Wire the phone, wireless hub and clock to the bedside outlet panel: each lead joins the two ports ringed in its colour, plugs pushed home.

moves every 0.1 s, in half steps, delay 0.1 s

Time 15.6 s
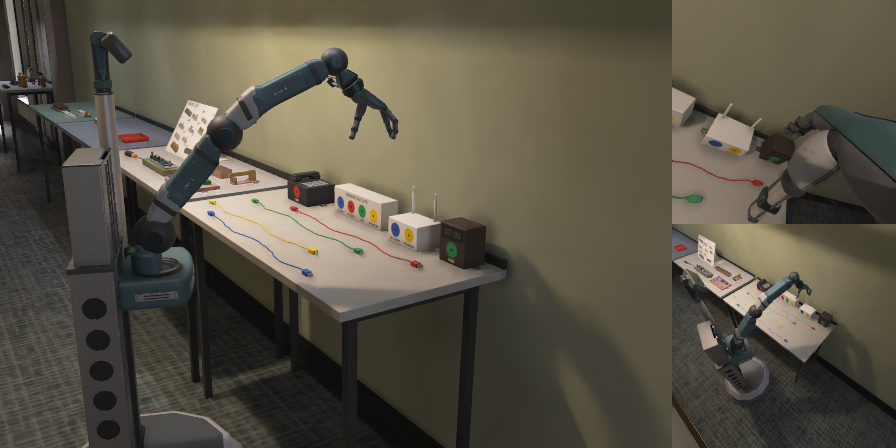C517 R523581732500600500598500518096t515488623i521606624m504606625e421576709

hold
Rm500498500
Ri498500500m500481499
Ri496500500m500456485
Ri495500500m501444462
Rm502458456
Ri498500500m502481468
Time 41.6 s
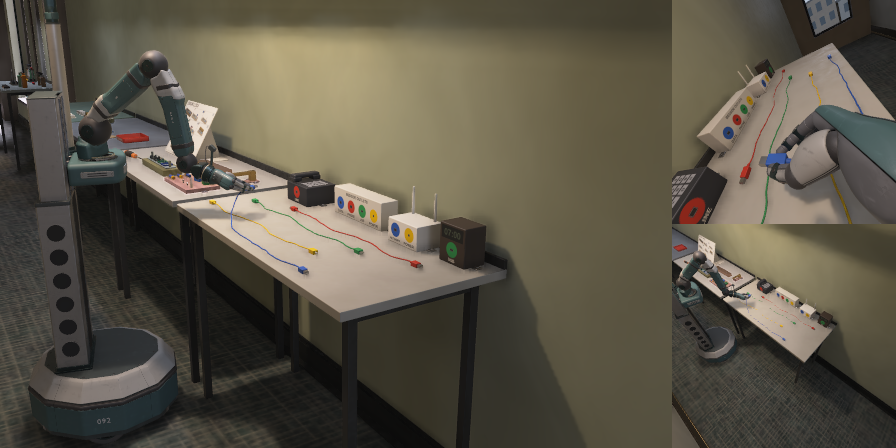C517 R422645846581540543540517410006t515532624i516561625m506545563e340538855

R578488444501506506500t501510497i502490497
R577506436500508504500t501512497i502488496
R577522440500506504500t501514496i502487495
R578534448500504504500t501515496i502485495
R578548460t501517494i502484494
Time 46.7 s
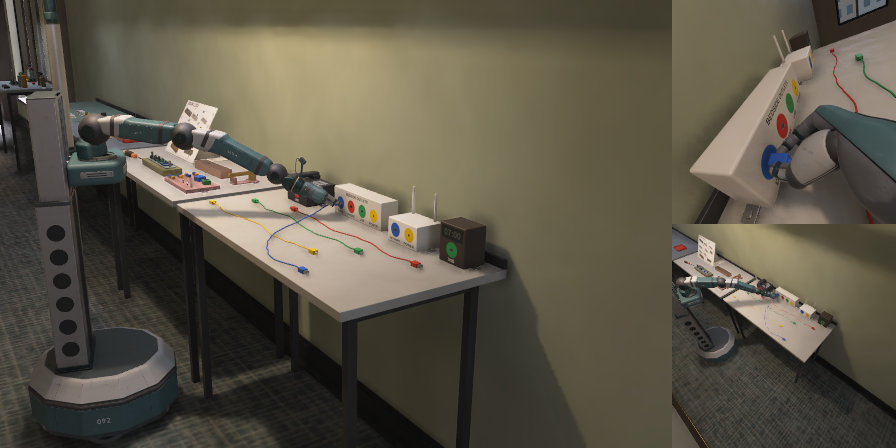C517 R499659842574548548547516413003t513534624i516560625m506545562e364602855

R504500503t500499500i500501500
R504500503500500500500t500497500i500503500
R504500501t500496500i500505500
R502500502t502492500i500508500m500499505
Rt502492500m500499504
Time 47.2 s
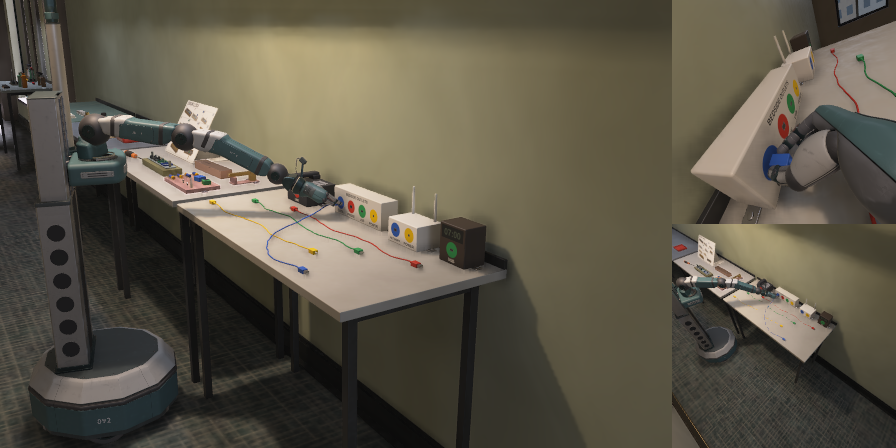C517 R500659842574547548547515413010t513530624i516565625m506545563e364602855

Rt502496500i500503500m500498508
Rm500499507
Rm500500506
R494486497t500496500i500504500m500500502
R483462490500502500500m500501502
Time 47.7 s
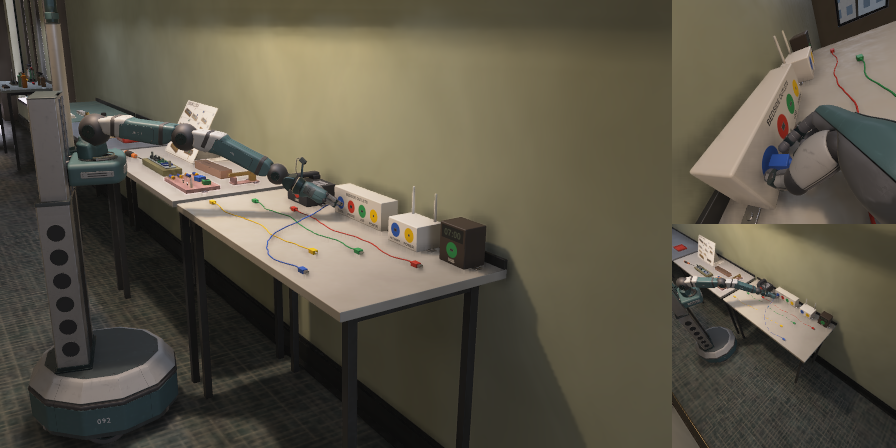C517 R500659842574548548547515413017t515525624i516569625m506543573e364602855

R474446487496500500500
R468446490488496503500
R471456496481490508500m500500501
R478468503473484511500
R485478508469482512500
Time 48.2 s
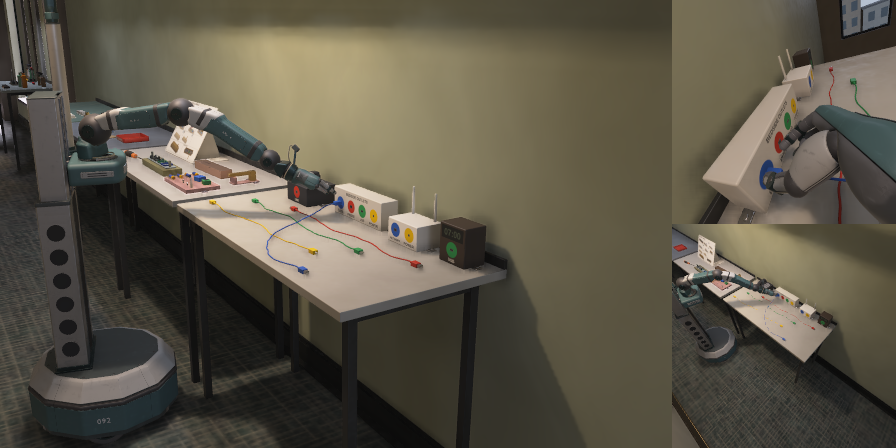C517 R492647839570555545550508414023t515521624i516573625m506544574e362580853

R487484510469480512500
R487484510469480512500
R487486510471480512500
R487486510471480510500
R487488512471480510500
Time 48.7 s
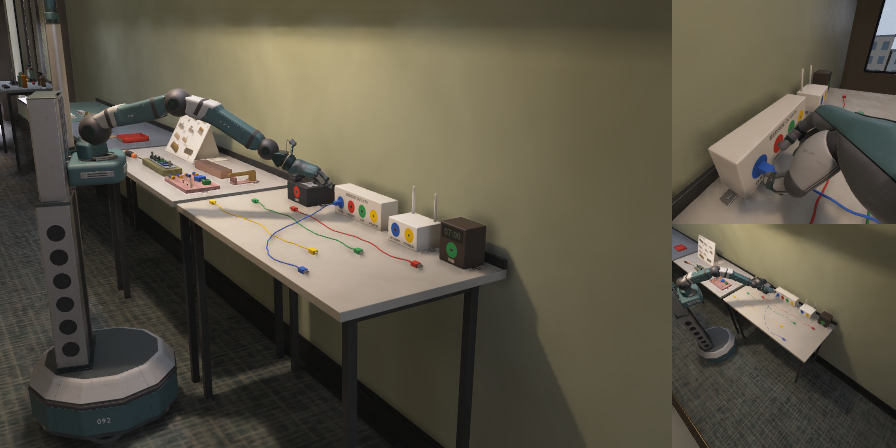C517 R488643841555574538565490425023t515521624i516573625m506544574e360572854

R489490511471478512500
R489488509471478512500
R489490509473478509500
R487492512473478509500
R489492509473478511500
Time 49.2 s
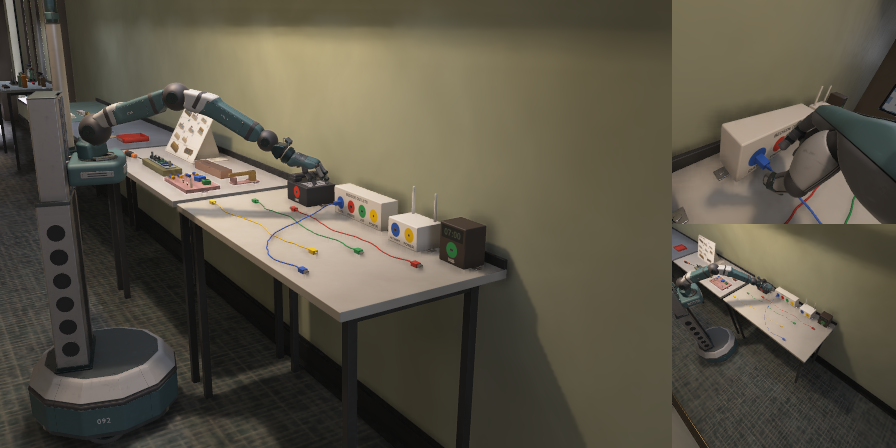C517 R484641843541588525580479445023t515521624i516573625m506544574e359567856

R489494509473478511500
R489494511473476509500
R488494514473476509500
R488494514473476509500
R487496512473476509500
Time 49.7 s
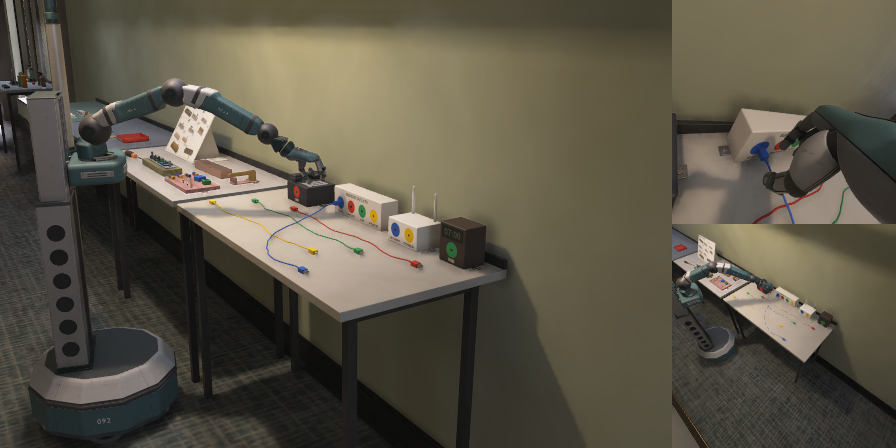C517 R480639846528596509592476470023t515521624i516573625m506544574e358563857

R489496509475476509500
R487496512475476509500
R487496512475474509500
R488498514475474509500
R488500514475474507500
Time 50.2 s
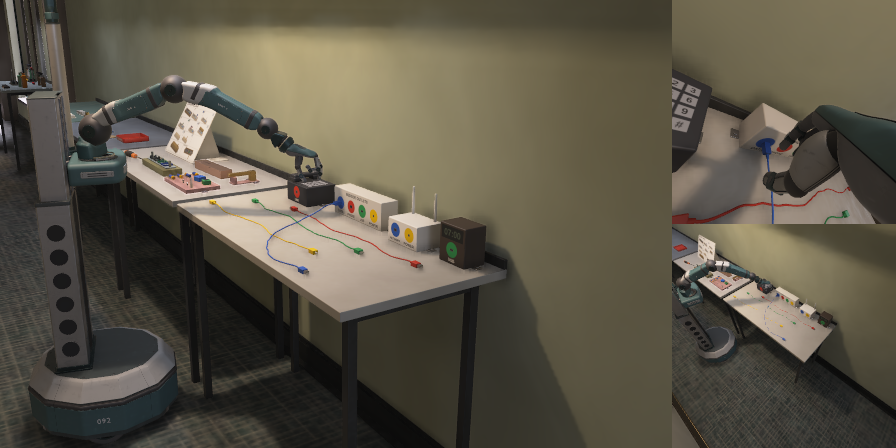C517 R477639848520597490598480499023t515521624i516573625m506544574e356560859

R486498514475474507500
R485498512475474509500
R485500510475474509500
R487500512475472507500
R487498512475472507500
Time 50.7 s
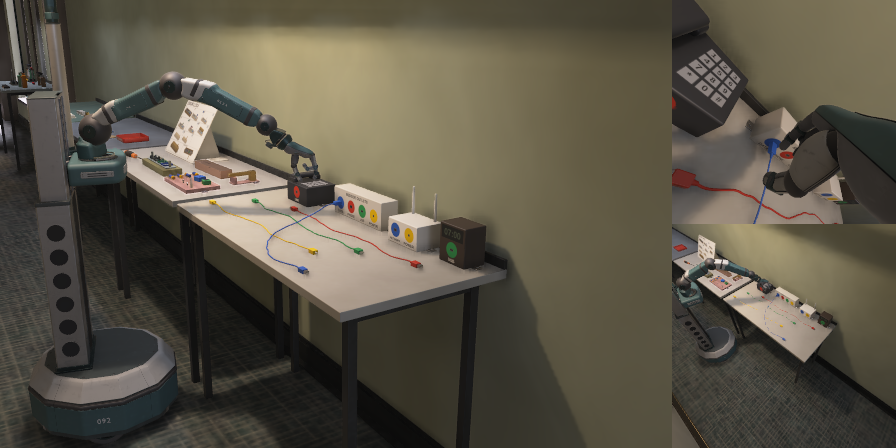C517 R473638850518594471596490527023t515521624i516573625m506544574e355558861

R485500512477474507500
R485502512477474509500
R485502510477472509500
R485500510477472507500
R485500510479474507500
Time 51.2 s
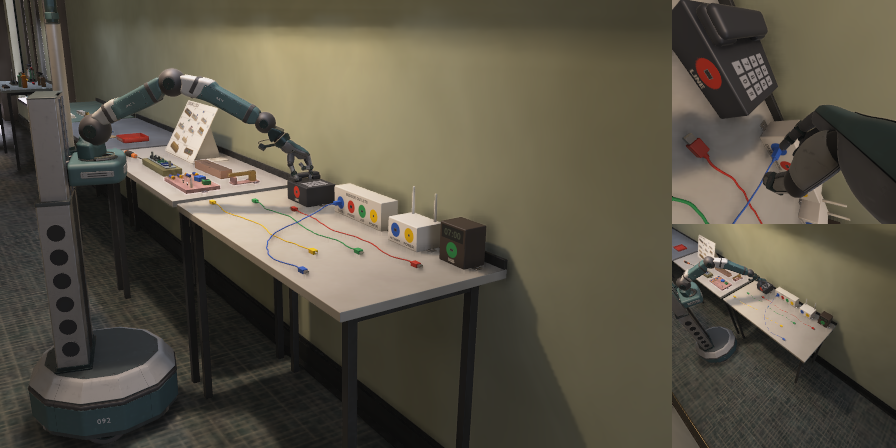C517 R469638853521587455585506552023t515521624i516573625m506544574e354555863

R487500508483478506500
R491502505486484504500
hold
hold
hold
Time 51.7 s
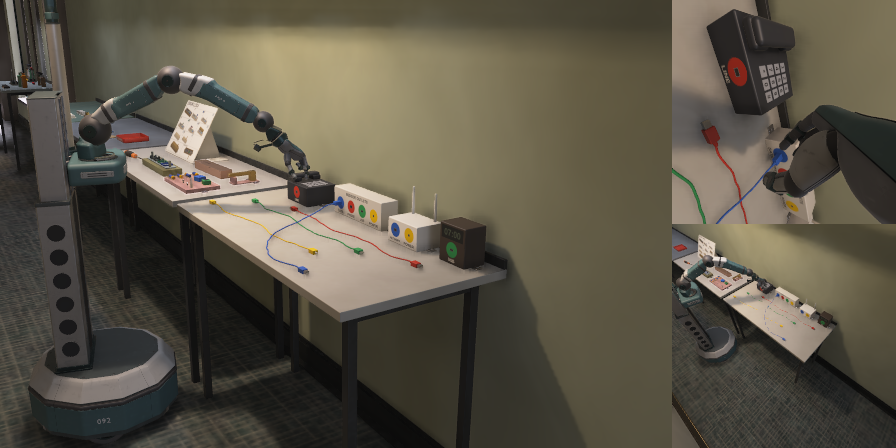C517 R467638854526582448576516563023t515521624i516573625m506544574e353553865

hold
R500500498 B504500497
B517500486
B531499473
R506506499 B540499466
B537499470
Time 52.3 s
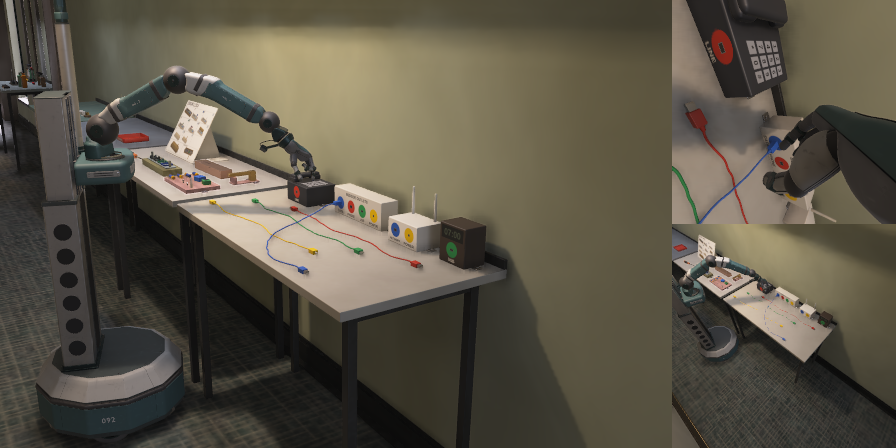C517 R475638844523582447580516558023t515521624i516573625m506544574e359553862

B524500480
R496494502
hold
hold
hold
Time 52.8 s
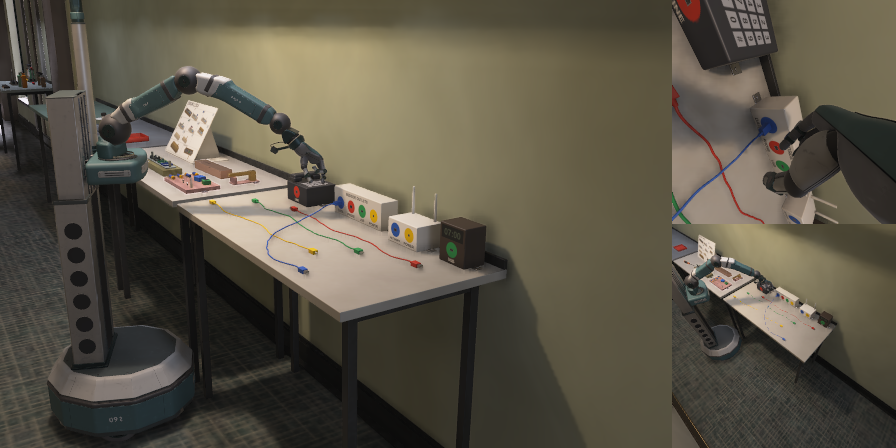C517 R481638837520582446582515554023t515521624i516573625m506544574e370553859

hold
hold
R482506514500498500500
R464516531500496500500
R449524543500494500500
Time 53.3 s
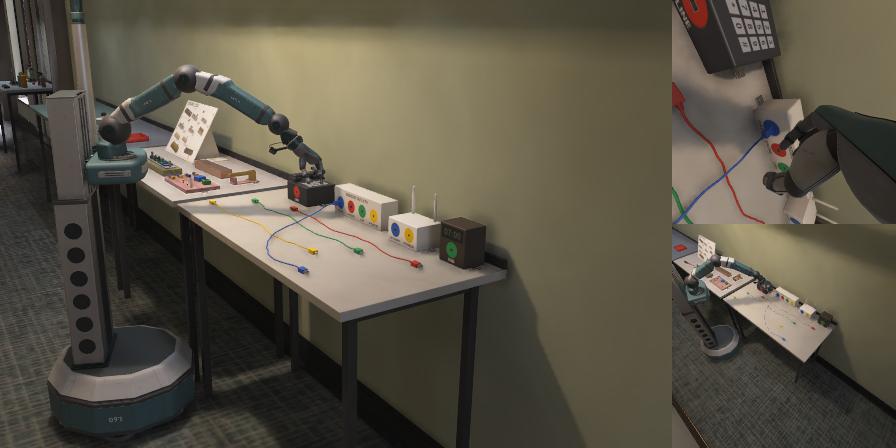C517 R479639839521582446582516555023t515521624i516574625m506544574e369552860

R442530550500494500500
R438538552500492500500
R438544554500492500500
R442546550500492500500
R447548545500492502500
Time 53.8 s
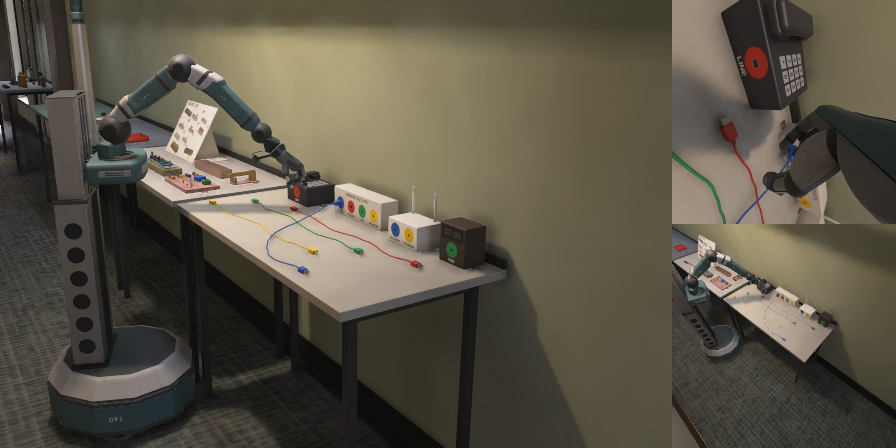C517 R463649853525581448578515561023t515521624i516574625m506544574e363543865

R458544535500494502500
R471534526500496500500
R484520514
hold
hold
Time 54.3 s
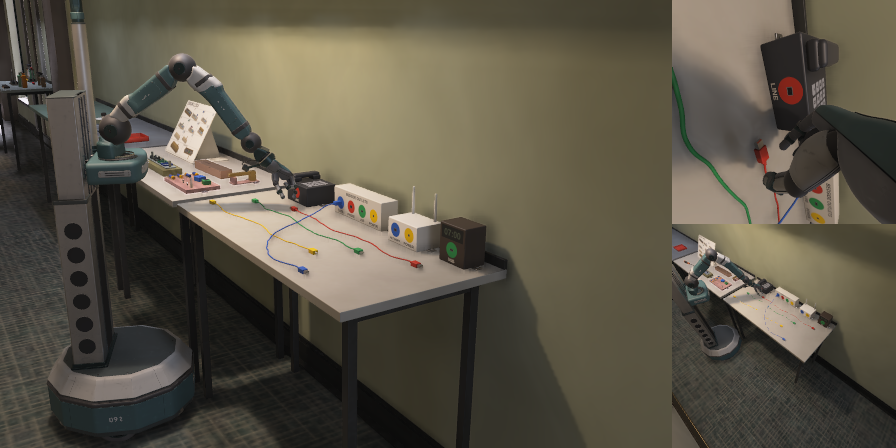C517 R455658859527581449575515564023t515521624i516574625m506544574e363542868

hold
R516514498t500504500i499496500
R528530495
R525536493i500496500
R516534496500502500500m500500499
R506528499t501503500i501496500m500500497
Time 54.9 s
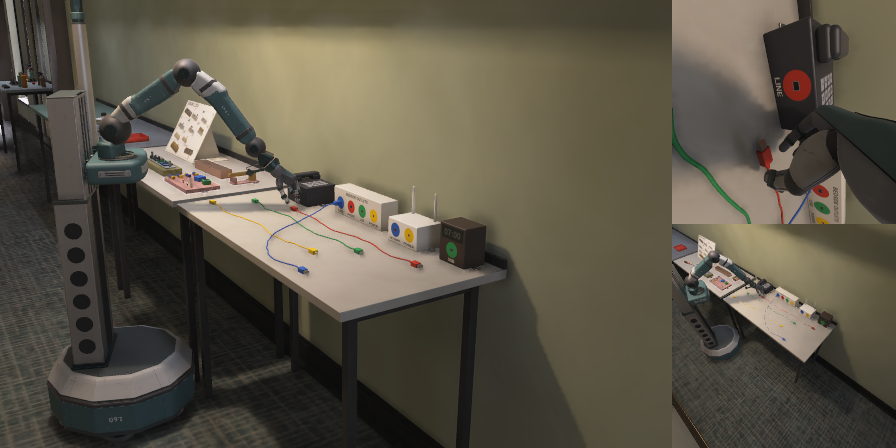C517 R459663859527581448575516564018t515524624i515570625m506544574e367548868

R502522500500500500500t500499500i500499500m499500500
R502512500t500503499i500496499m500500499
Rt500499500i500501500m500500502
Rt500500501i500502501
Rt500502501i500498501
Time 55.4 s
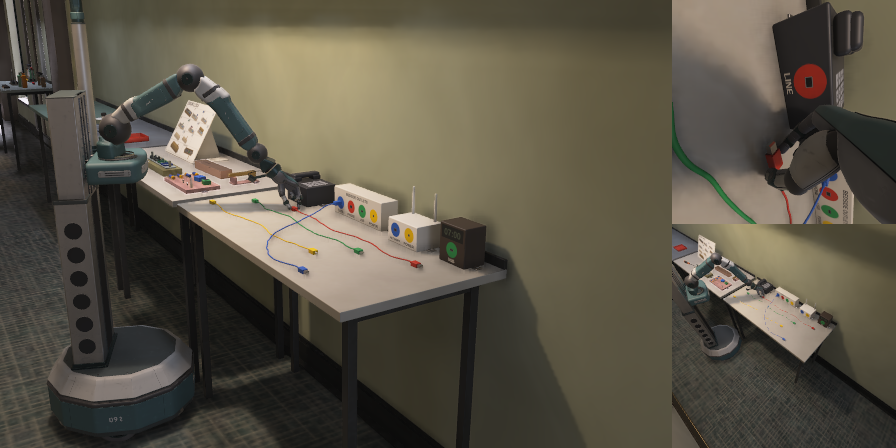C517 R460668858527581448576515563014t515526623i515567625m506543573e370551867

hold
Rt500505500i500496500
Rt500505500i500494500
hold
Rt500504500i501494500
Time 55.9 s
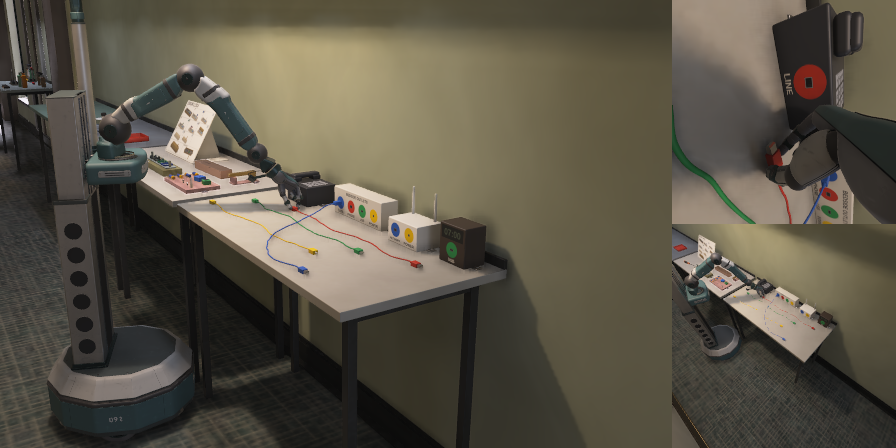C517 R460668859527581449576515564008t515530624i515563626m506544574e369551867

Rt500501499i501497499
Rt500505499i501494498m500500498
R500502498502502502500m500500497
R498500496509512507500t500506499
R497498492518522512500m500500497
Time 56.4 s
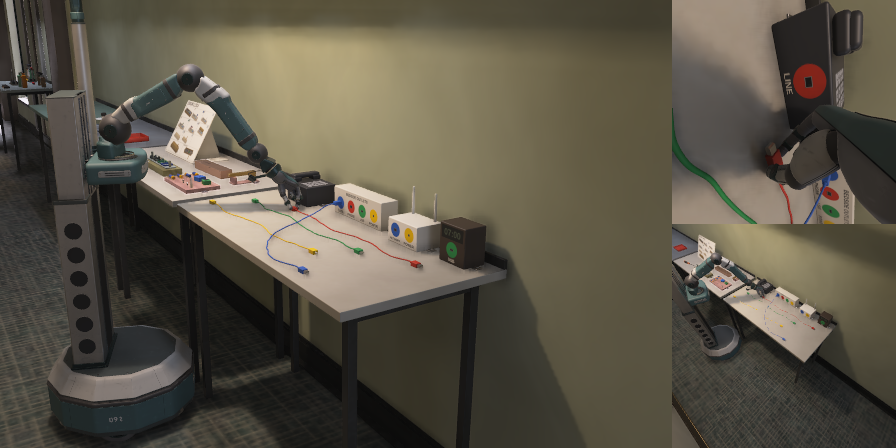C517 R460668858525583449577515562006t515531625i515561625m506544572e370551867

R499498492520526514500t501504499i501496499m500500497
R501500492520528514500m500500497
R501500492520530514500
R501500492520532512500
R501500492519532508500
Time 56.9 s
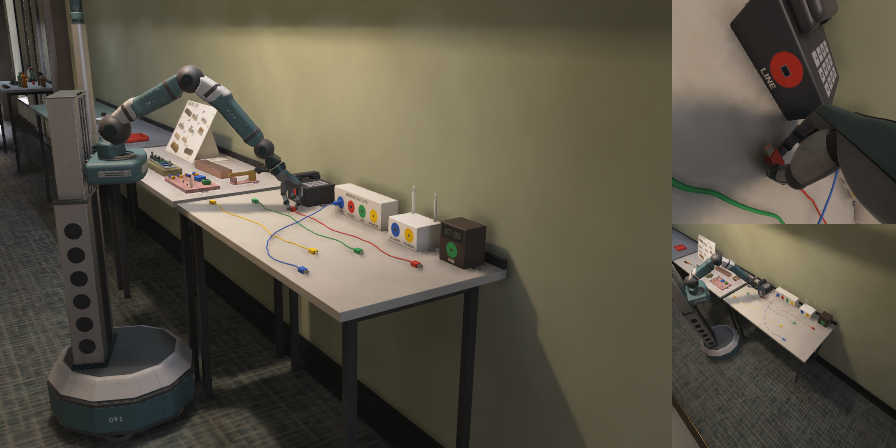C517 R459668857502593463589516543006t515531625i516561625m506544569e370552866

R503502494519532506500
R505502493519532506500t501505499i500496499m500500499
R509502493519532506500t501506498i500496499
R511502495519532504500
R511502495518534502500m500500499
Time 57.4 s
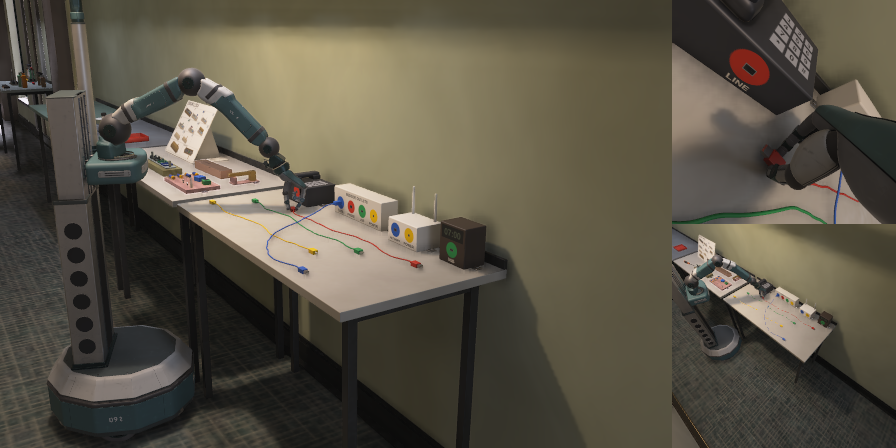C517 R460668856488598481597515517006t515530624i516560625m507544568e371555864

R509502495516534502500t502506499
R509502495516532500500
R511502495516534498500
R509502493518534498500
R509502493516534498500
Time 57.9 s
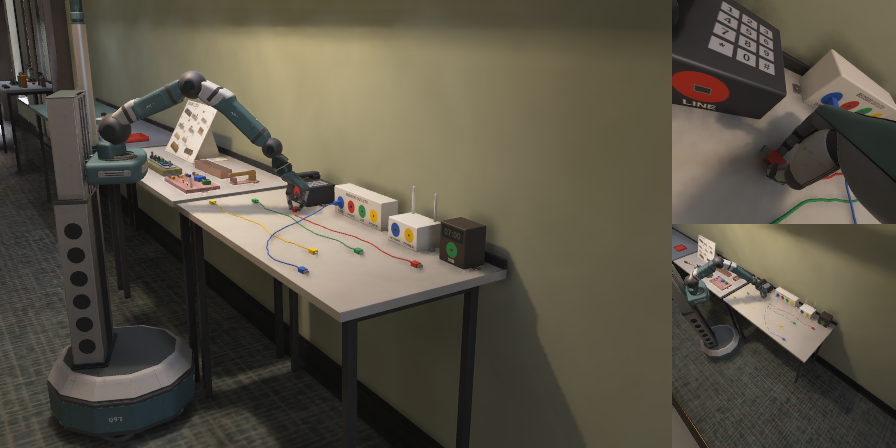C517 R462668856485599502598515488006t516530624i516560625m507544567e372557862

R509502493516534496500
R507502493515534494500
R505502493515534494500
R505502493517532492500
R505502491517532492500
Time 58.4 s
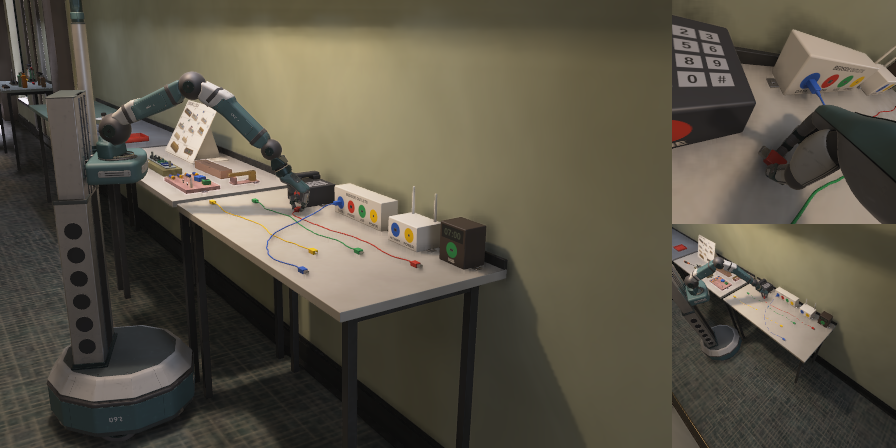C517 R464668854493597522590516460006t516530624i516560625m507544567e372558860

R505502491517532490500
R503504492517532488500
R503504492517532488500
R501504492516530486500
R501504492516530484500
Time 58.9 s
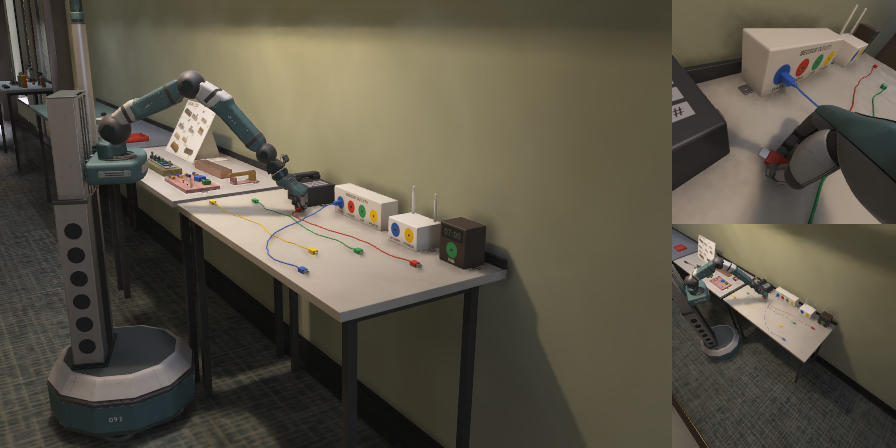C517 R466668852511592537576516437007t516530625i516560625m507544567e372557859

R499504492518530482500
R499504494518528480500
R499506494518526480500
R497506494517524478500
R495506495517524476500
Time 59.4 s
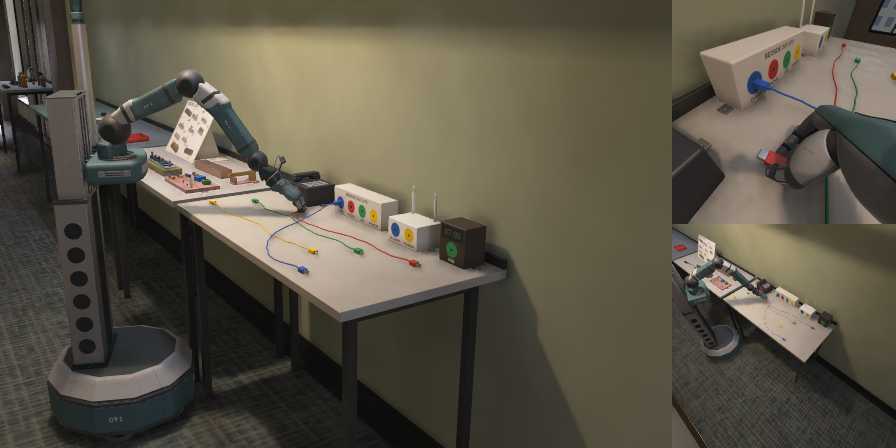C517 R467668851538581545560516421007t517530625i516560625m507544567e371556858

R495508495517522474500
R498508496517520472500t499506498m500500499
R498508496517518472500
R496508497516516470500
R496508499515512472500
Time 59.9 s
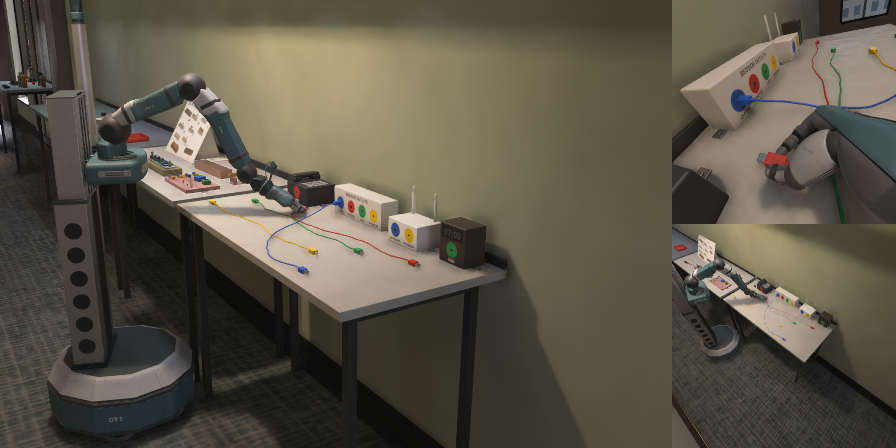C517 R467668850564560547548516414007t516530624i516560625m507544566e373559857

R498506498511510478500
R498504498506504487500
hold
R500502500
R500502500500500500500
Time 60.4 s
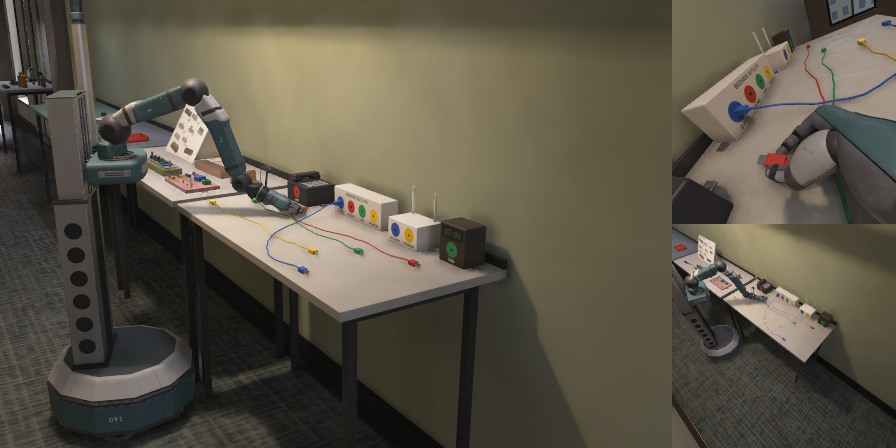C517 R467669849574548547545516412007t516530624i516559625m507544566e375563857

Rt500509498i501496499
Rt500515496i501490497
R500500500t500519494i502486495m500500498
R505482495i502485495m500501498
R511462491498500502500m500501498
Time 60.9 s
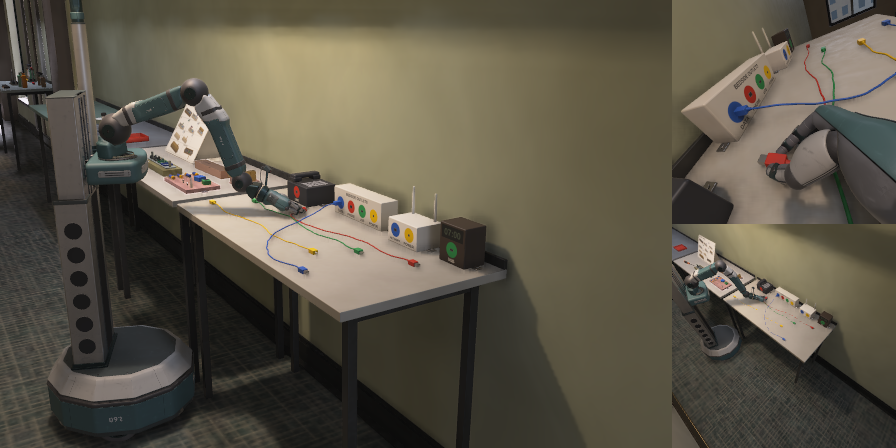C517 R467668849574548547545516412005t516532624i516560625m507544565e375563857

R523442477495500507500t501514496i502487496m500501498
R535434461493500509500t501508498i501491497
R547450442494502513500t501506499i501492498
R557474424492504517500
R562498416492502517500t500508498
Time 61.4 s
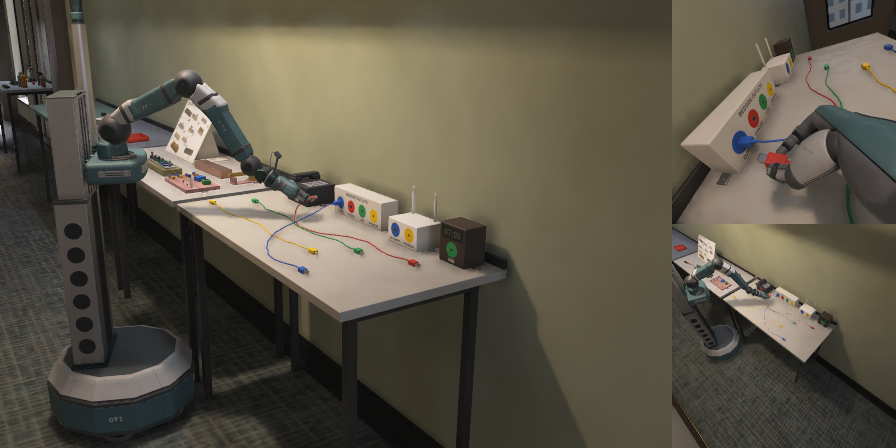C517 R476655838570556543542516411006t516532624i515561626m507545563e370556854

R563512420492502517500t501511497i502490497
R568518435494498515500t501512496i502488496
R572518451494496513500t501514495i502487495
R565514474495496509500t501515495i502485494
R554506495499496504500t501516495i503484494
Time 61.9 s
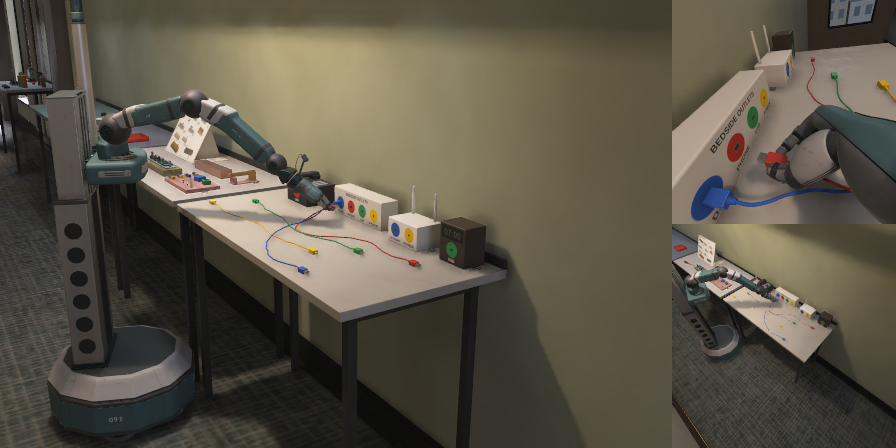C517 R495659822561569540541516410005t516533624i515560626m507545563e376572847

R539502507498496500500
R527502509
R515500506t501514496i502486495
R504500501t500508498i501491498m500500499
Rt500507498i501493498
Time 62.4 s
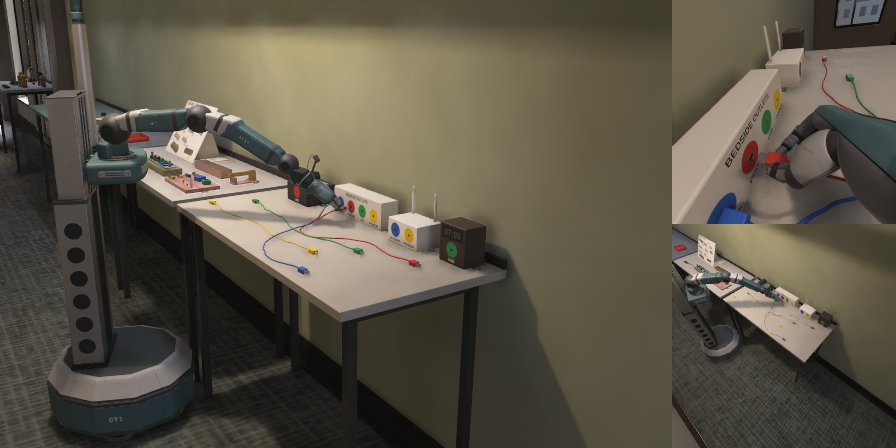C517 R503659823559569541543516411005t516533624i516560625m507545563e379585848

R500500500500500500500
R500500500t500507498
hold
R506500503498498498500
R513502508494494499500
R513502508
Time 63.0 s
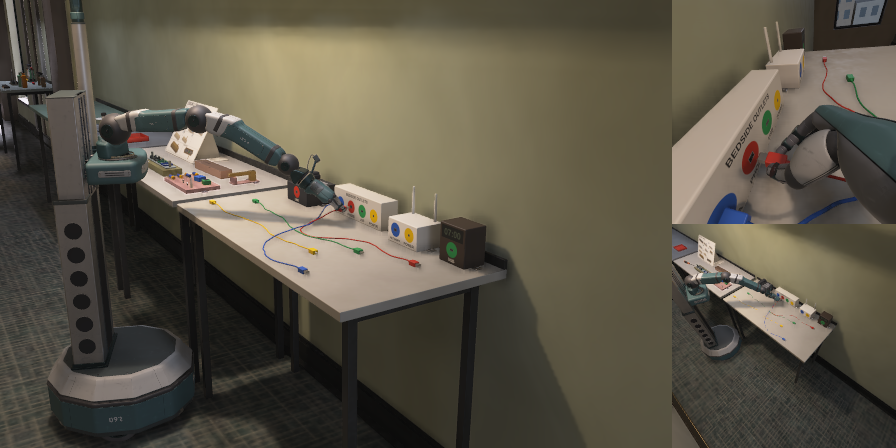C517 R503659823559569541544515412006t516532624i516561626m507545562e379586848

R509500505
R507498505
R505500505500500500500
hold
R502500500
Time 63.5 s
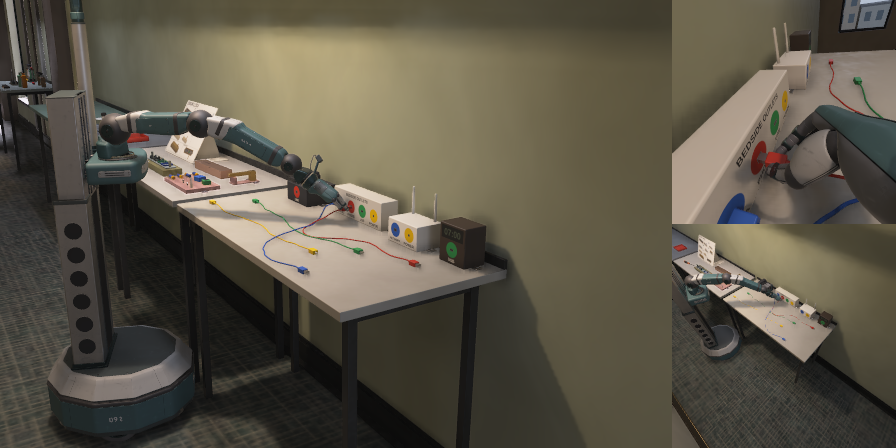C517 R505660825558570541546514412006t516532624i516561626m507545562e380590849

hold
hold
Rt501509498i501490497m500500501
R500500502t502514496i502485495
R502500504t502516495i502484494
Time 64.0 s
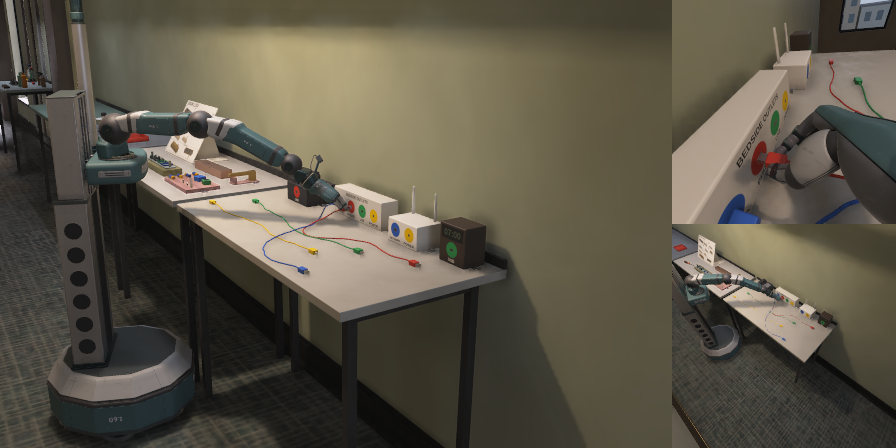C517 R506660825558570541546514412006t515532624i516561626m507545562e380590849

R505498507500498500500t502516495i503483494
R507498509t502518494i503482493
R509498509t503521492i504479491
R509498511t504525490i505475489
R509500511500498500500t504528488i505472487
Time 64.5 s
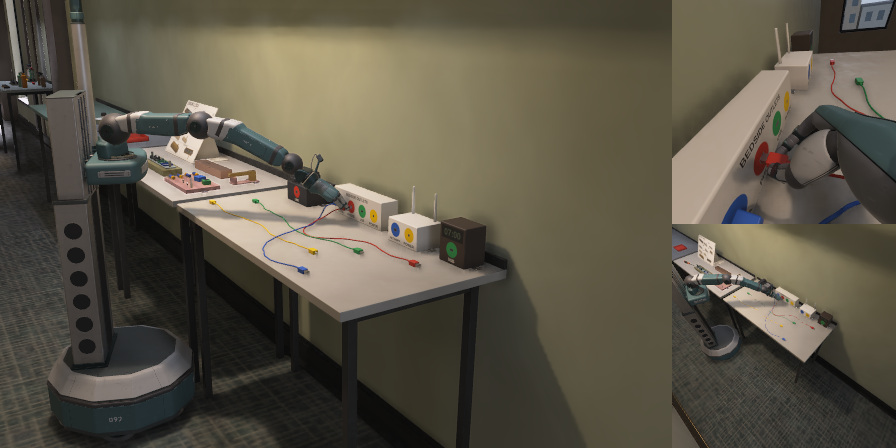C517 R506659826558570542547514413005t515533624i516560625m507545563e380591849

R509498511t505530486i506469485
R510498513t506533484i507466482
R510500515
R510500517500498498500
R513500521t507532485
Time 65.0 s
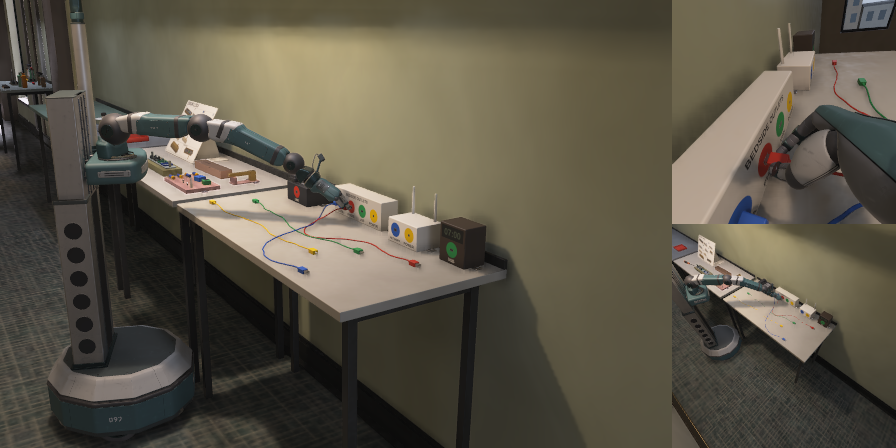C517 R507659826557570542547514413003t514534623i515560625m507545563e380594849

R513500521500498500500
Rt506532485
R509500521
hold
R508500517
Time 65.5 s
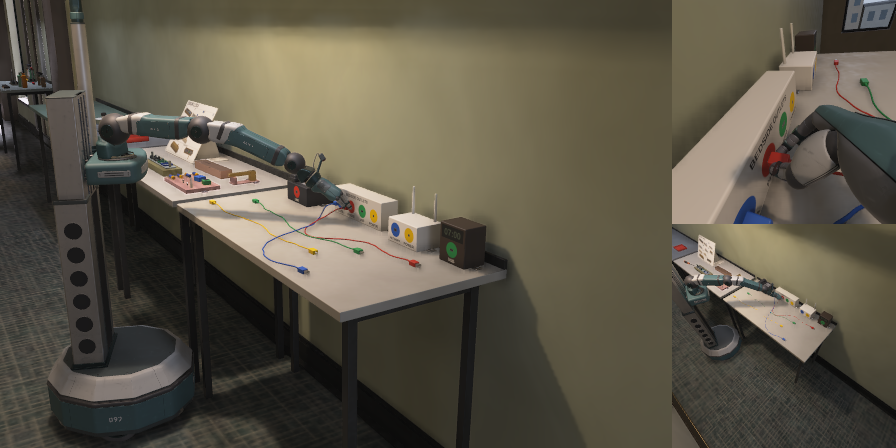C517 R508659827557570542548514413003t513535623i515561625m507545563e380595850

hold
hold
R505500507t504524490i505472488
R504500501500500500500t501509497i501490497
R504500501t500499500i500501500
Rt500498500i500504500
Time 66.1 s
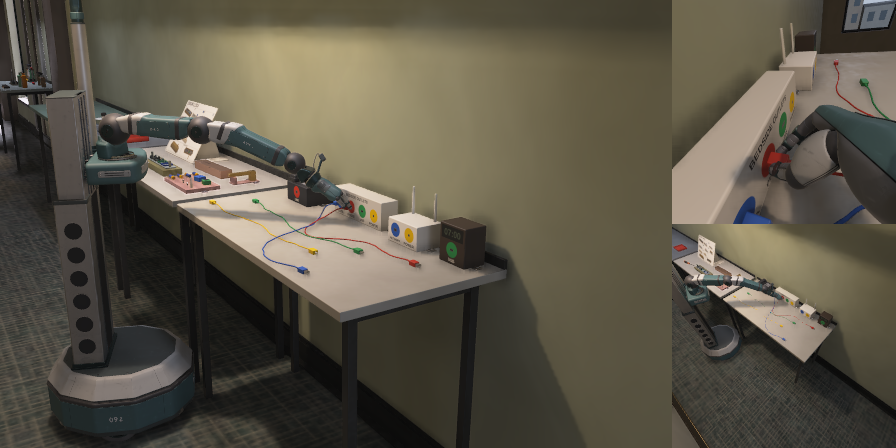C517 R508659827557570542547514413004t513534624i516561625m507545563e380596850

R504500501t500496500i500506500
Rt502492500i500508500m500498503
Rt503492500i500505500m500499503
Rt502495501m500498508
R498496500t501494501i500504500m500499507
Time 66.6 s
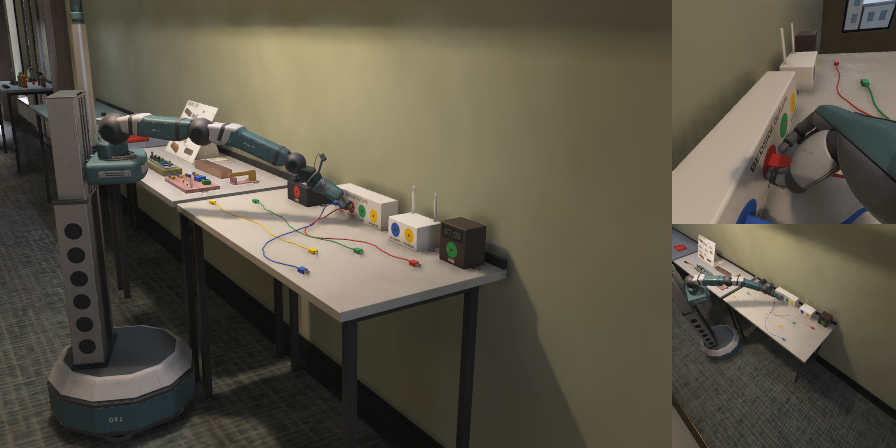C517 R509659827557570542547514413016t514526624i515569626m507544565e380597850

R489476495500502500500m499500506
R475454491t500497500m499501504
R454442500494496503500
R433446512491490507500
R419460530485486510500
